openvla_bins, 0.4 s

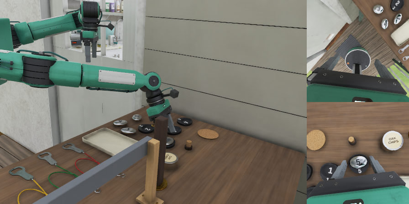R 57 119 954, 35 93 13, -43 28 -86, 72. L -290 -210 1163, -6 94 34, 0 34 -94, 110. Camera 1345, 6 -94 -34

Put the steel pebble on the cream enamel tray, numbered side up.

129 143 133 129 130 127 167 128 128 128 128 128 128 255
